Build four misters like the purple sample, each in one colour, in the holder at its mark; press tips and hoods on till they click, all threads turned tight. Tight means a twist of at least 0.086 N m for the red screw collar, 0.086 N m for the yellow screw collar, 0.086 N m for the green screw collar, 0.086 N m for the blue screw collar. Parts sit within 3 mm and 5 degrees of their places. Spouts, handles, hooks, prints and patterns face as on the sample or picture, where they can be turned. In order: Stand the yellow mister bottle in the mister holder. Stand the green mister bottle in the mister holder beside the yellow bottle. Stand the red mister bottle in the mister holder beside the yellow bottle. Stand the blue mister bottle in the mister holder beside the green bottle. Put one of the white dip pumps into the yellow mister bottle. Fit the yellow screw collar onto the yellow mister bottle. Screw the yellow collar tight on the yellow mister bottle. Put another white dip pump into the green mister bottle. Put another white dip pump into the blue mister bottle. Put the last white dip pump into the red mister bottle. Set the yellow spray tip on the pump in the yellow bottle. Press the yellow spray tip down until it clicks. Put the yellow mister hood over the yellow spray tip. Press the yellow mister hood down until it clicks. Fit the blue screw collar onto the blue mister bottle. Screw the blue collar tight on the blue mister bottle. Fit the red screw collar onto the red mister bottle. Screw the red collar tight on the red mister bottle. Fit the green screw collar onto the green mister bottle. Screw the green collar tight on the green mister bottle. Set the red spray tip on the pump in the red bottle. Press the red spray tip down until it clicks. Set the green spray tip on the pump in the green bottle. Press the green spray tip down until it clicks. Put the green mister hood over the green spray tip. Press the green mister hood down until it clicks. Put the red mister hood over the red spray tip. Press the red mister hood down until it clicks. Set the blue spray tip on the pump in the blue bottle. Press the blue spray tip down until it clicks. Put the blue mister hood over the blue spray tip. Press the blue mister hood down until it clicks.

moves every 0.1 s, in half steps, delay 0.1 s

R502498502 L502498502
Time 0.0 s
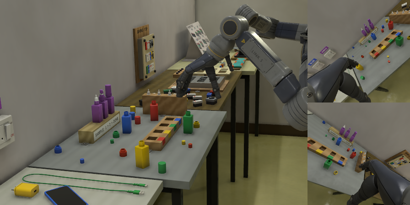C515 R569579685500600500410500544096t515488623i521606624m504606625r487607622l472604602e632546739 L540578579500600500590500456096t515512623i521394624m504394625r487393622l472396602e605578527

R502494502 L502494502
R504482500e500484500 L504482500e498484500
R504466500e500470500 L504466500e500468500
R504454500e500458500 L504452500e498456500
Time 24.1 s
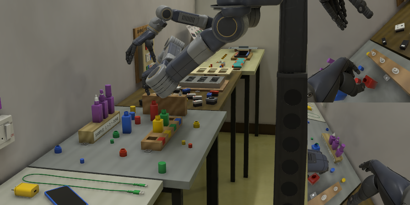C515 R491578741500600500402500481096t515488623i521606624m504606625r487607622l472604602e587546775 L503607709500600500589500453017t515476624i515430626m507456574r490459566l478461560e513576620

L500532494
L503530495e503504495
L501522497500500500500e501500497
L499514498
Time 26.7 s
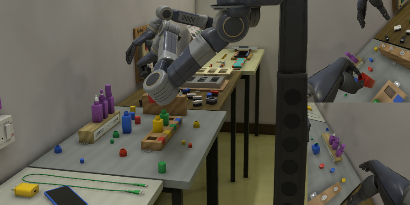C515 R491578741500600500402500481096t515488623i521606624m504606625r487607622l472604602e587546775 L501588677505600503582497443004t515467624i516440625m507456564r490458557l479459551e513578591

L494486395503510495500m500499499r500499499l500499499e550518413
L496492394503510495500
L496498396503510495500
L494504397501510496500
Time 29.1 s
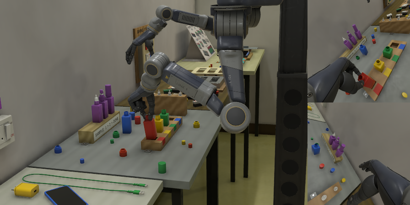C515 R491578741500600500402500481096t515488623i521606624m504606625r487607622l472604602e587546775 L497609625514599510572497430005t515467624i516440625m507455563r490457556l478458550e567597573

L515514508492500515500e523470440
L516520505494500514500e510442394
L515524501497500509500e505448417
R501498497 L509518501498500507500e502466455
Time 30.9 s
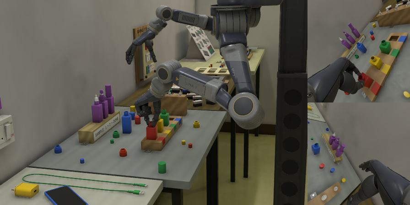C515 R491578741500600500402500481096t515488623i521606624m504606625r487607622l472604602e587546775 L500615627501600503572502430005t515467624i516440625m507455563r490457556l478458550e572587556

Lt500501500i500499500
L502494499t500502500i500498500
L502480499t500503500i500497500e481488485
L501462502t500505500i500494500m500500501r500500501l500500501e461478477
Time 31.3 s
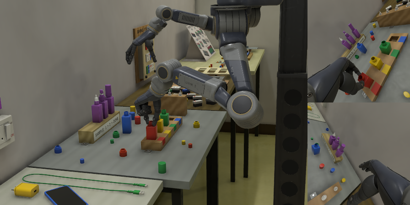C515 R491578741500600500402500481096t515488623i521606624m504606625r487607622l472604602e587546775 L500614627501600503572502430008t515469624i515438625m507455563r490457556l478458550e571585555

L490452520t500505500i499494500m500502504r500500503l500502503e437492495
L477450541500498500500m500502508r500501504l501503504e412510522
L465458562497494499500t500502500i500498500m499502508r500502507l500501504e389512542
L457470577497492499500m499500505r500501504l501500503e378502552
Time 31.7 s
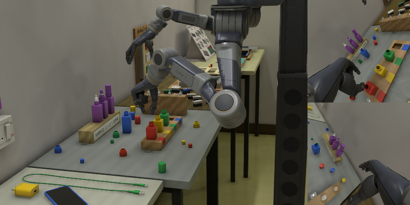C515 R491577741500600500402500481096t515488623i521606624m504606625r487607622l472604602e587546775 L495603635501600502573501432016t515475624i515431625m507457570r490459561l478461555e551584556

L454480586498494501500t500501501m500499503r500499503l500500502
L453488589499494503500m500500502r500500502l500500502
L453496591499494503500m500500502r500501503l500500502
L453504589499494503500
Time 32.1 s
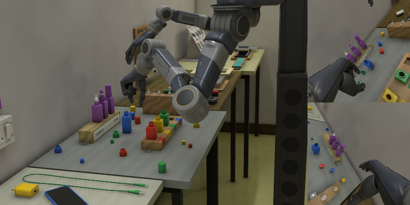C515 R491578741500600500402500481096t515488623i521606624m504606625r487607622l472604602e587546775 L484600654501600501577499436017t515476625i515430625m506457573r490459565l478460557e527582570

L457514581499494503500l501500502e434478563
L462524571499496503500
L475532546501498502500
L489534518
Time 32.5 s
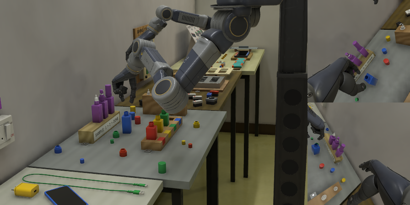C515 R491578741500600500402500481096t515488623i521606624m504606625r487607622l472604602e587546775 L476604669501600499579499438017t515476625i515430625m506457574r490460566l479460559e517578580

L499522503
hold
hold
hold
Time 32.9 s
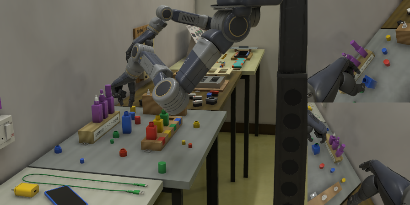C515 R491577741500600500402500481096t515488623i521606624m504606625r487607622l472604602e587546775 L475607670501600500579500439017t515476625i515430625m506457574r490460566l479460559e518580582

L501514497
L501528496
L501532496500498500500
L501530497
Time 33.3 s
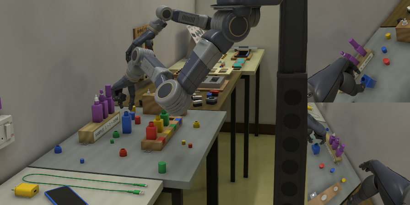C515 R491578741500600500402500481096t515488623i521606624m504606625r487607622l472604602e587546775 L475612670501600500579499439017t515476625i515430625m506457574r490460566l479460559e520582582

L502524499
L502516499
hold
hold
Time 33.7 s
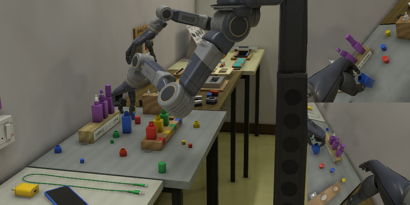C515 R491578741500600500402500481096t515488623i521606624m504606625r487607622l472604602e587546775 L475616670500600500579499439017t515476625i515430625m506457574r490460566l479460559e522584582

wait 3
L501500497t500490500i500508500
L501502497t500488500i500512500
Lt500496499i500503499e495496497
Lt501492498i501507498m500500499r500500499l500500499
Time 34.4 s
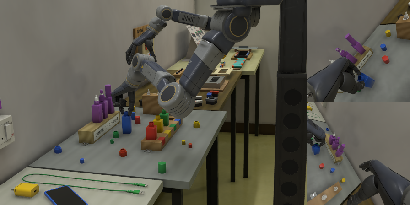C515 R491578741500600500402500481096t515488623i521606624m504606625r487607622l472604602e587546775 L475617670500600500579500439006t515468625i515437626m506457574r490460566l479460559e522584582

Lt502487496i502512496m500500497r500500497l500500497
L501496497t502485496i502514496
L502478499m500500497r500500497l501500498
L504458501t501490497i502509498m500500497r500500497l501499498
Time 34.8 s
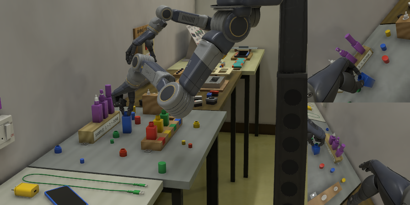C515 R491578741500600500402500481096t515488623i521606624m504606625r487607622l472604602e587546775 L475617670501600500579499439004t515466624i516439625m506457572r490460564l479460557e522583581

L518440505501504497500t501494498i501505499m500500497r500500497l501499498
L537430509503506495500t500494498m500500497r500500497l500500498
L558436517504508494500t500495498m500500497l500500498e478482509
L574452522504508492500t500494498i500507498r500499498e483488514
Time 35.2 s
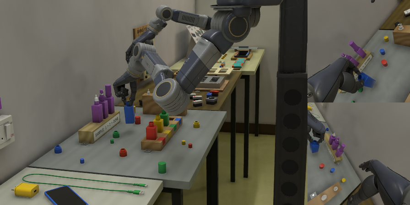C515 R491578741500600500402500481096t515488623i521606624m504606625r487607622l472604602e587546775 L479605671502600501578499437004t515467624i516438626m506457568r490460560l479460554e518580583

L586470525504508492500t501492498i501508497m500499498l500499498e493500519
L590484526504510492500t501493499i501507498m500499498r499499498e501508523
L591498528504510492500t501494499i501506499r499499499e507514523
L589510528504508492500e512518524
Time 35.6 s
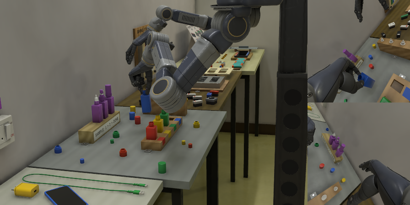C515 R491578741500600500402500481096t515488623i521606624m504606625r487607622l472604602e587546775 L497597677507600504574497432005t515467624i516438625m507456565r490459558l479459552e516580586

L581522524504506492500i501506498r500499500l500500501e520524517
L567530520504506494500m500500501e525526511
L542534512503504497500e523522501
L518532503
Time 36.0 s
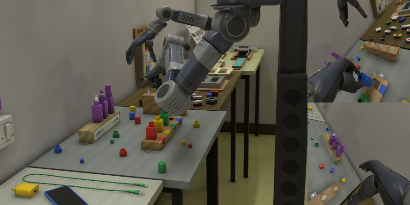C515 R491578741500600500402500481096t515488623i521606624m504606625r487607622l472604602e587546775 L514602683513599506570496429005t515467625i516438625m507456565r490458558l478459552e520584590

L504520499
hold
L501500497
hold
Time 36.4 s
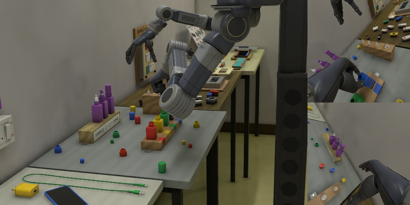C515 R491578741500600500402500481096t515488623i521606624m504606625r487607622l472604602e587546775 L516606683513599507569496428005t515467625i516438625m507456565r490458558l478459553e523587589

hold
hold
L499506496502508499500
L496512495503516497500
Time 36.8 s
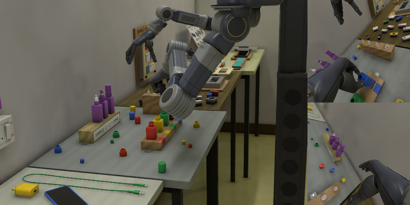C515 R491578741500600500402500481096t515488623i521606624m504606625r487607622l472604602e587546775 L516606683513599507569496427005t515467625i516438625m507456565r490458558l478459553e523587589

L496512493501512497500
L496506493
L504506499498500507500
L512510505494500513500
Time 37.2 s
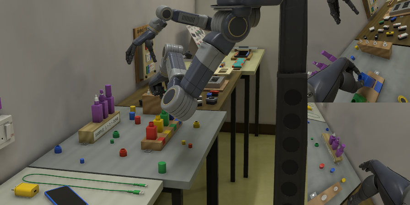C515 R491578741500600500402500481096t515488623i521606624m504606625r487607622l472604602e587546775 L515609682514599506564496423005t515467625i516438625m507456565r490458558l478459553e525587586

L517518507492500515500
L516524505492500515500
L516526503495502510500t502493498i501507498
L507520502498500507500t502492498m500500499l500500499
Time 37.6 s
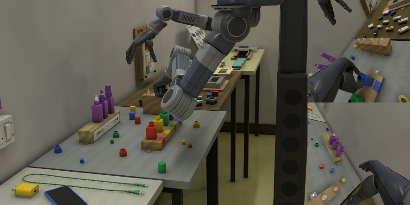C515 R491578741500600500402500481096t515488623i521606624m504606625r487607622l472604602e587546775 L518613684504600501564498423005t514467624i516438625m507456565r490458558l478459553e524588589

L504508499t501494498i500506498
Ll501500500
hold
Lm500500501
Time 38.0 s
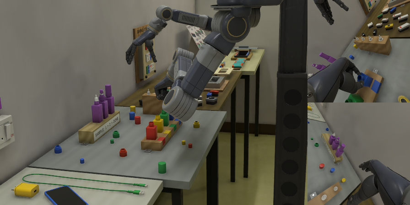C515 R491578741500600500402500481096t515488623i521606624m504606625r487607622l472604602e587546775 L518615684502600500564499423005t514467624i515438625m507456564r490458558l478459552e525588589

Lt501495499i500504499
Lt500498500i500501500m499500500
L499496498t500501500i500499500m500500499
Lt500502500i500498500
L502494499t500503500i500497500
L502476499t500504500i500496500
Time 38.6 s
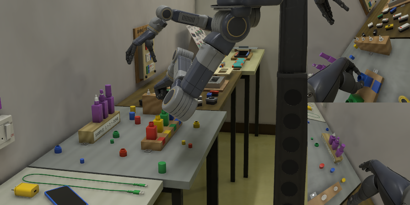C515 R491578741500600500402500481096t515488623i521606624m504606625r487607622l472604602e587546775 L518615684502600500564499423008t514469624i515436625m507456564r490458558l479459552e525588589

L504456505t501506500i500496500m500500502r500502503l500502502e473482521
L512442525500502500500m500501507r500503504l501502503e457474549
L520440550500506500500i500498500m500501507r500501506l500501505e451468577
L528450575499508503500m500500503l500500504e458464598
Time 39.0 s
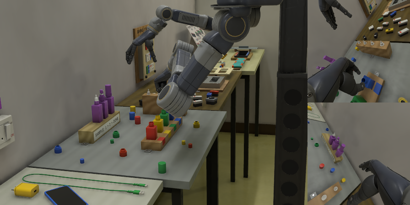C515 R491578741500600500402500481096t515488623i521606624m504606625r487607622l472604602e587546775 L519606687502600500563499423015t515475624i515432625m507456567r490460560l479461554e520585595

L534462592501508502500m500500502r500499503e469462607
L540474599501510502500m499500502r500500502l500500502e483462604
L540486599501510502500e496466598
L536502593503508501500m500500502e507472586
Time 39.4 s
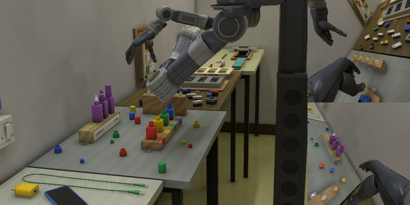C515 R491578741500600500402500481096t515488623i521606624m504606625r487607622l472604602e587546775 L526598706501600499558499419017t515475624i515431625m506457572r490460565l478461558e513577618

L533514584503508501500m500500502
L521526554
L510532524
L504522505
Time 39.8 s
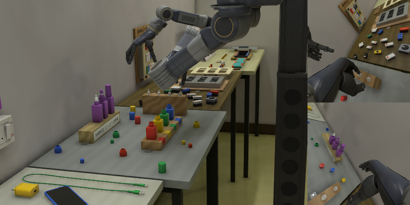C515 R491578741500600500402500481096t515488623i521606624m504606625r487607622l472604602e587546775 L532600724500600499554499416017t515475624i515431625m506457574r490460566l478461559e515572633

hold
hold
L501500497
hold
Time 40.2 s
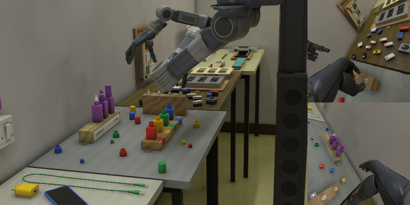C515 R491578741500600500402500481096t515488623i521606624m504606625r487607622l472604602e587546775 L533603725500600500554500416017t515475624i515430625m506457574r490460566l478461559e516573633

L501500497
hold
hold
L501498496
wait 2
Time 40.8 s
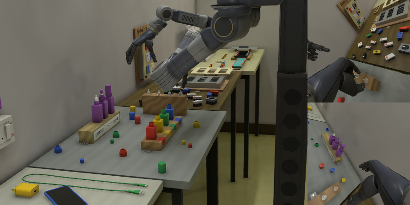C515 R491578741500600500402500481096t515488623i521606624m504606625r487607622l472604602e587546775 L533603725500600500554500416017t515475624i515430625m506457574r490460566l478461559e516573633

hold
L499514496t500498500i500501500
L499528496t500493499i500505499m500499499r500500499l501500499
L499532496499500498500t500498500i500501500m500499500r500500501l501500500
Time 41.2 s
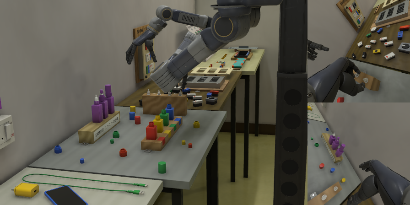C515 R491578741500600500402500481096t515488623i521606624m504606625r487607622l472604602e587546775 L532605725500600500554500416015t515474624i515431625m506457574r490460566l478461559e516574632

L499528498t500494499i500505499m500500499r500500499
L501522497t500502500i499501500m500500501r500500501
L501514497t500497500i500502500r499500500
L501506497t500503501i500499501r500500501
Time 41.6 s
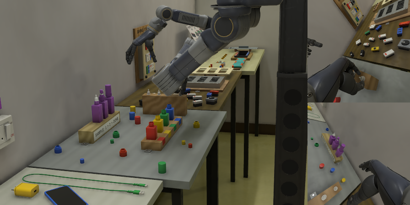C515 R491578741500600500402500481096t515488623i521606624m504606625r487607622l472604602e587546775 L532611725501600499553499416010t515471624i515434625m506457573r490460566l479461559e518577631

hold
hold
Lt500501500
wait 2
L501500497t500494500i500505500
L502502499
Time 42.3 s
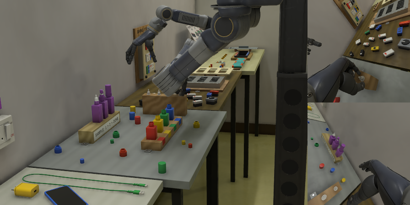C515 R491578741500600500402500481096t515488623i521606624m504606625r487607622l472604602e587546775 L532612725501600500554499416012t515472625i515433626m506456574r490460566l479461559e518577630

Lt500494500i500506500
Lt500495500i500506500
Lt500495500i500506500
Lt500495500i501506500
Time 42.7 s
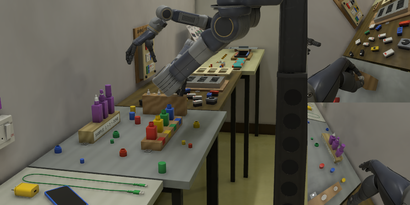C515 R491578741500600500402500481096t515488623i521606624m504606625r487607622l472604602e587546775 L532612725501600500554499416001t515465625i516441626m506456574r490460566l479461559e518577630

Lt500496498i501505498r500500499
L501496497t501492496i502509496m500500498r500500497l500500498
L501478497t501488495i502512495m500500497e491486505
L501452497m500500497r500500497l501500497e485476511
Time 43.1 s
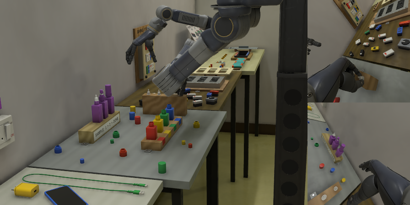C515 R491578741500600500402500481096t515488623i521606624m504606625r487607622l472604602e587546775 L533611725501600499554499416000t515465624i516442625m506456573r490460564l479461558e518577630

L501424497m500500497r500500497e483468520
L503406497m500500497r500500497l501500498e481460527
L503402497m500500497r500500497l500500498
L501410496
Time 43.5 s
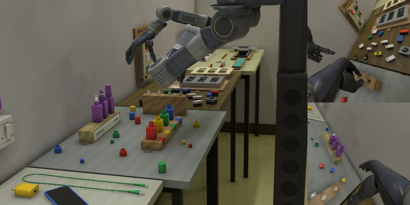C515 R491578741500600500402500481096t515488623i521606624m504606625r487607622l472604602e587546775 L533594725501600500554499416000t515464624i516443625m506456569r490460561l479461555e514570634

L496428482t502489497m500500497r500499497l500500498
L490448461500498500500
L479464435500494500500m500500497r500499498l500499498e478496463
L472472412500490500500e476506445
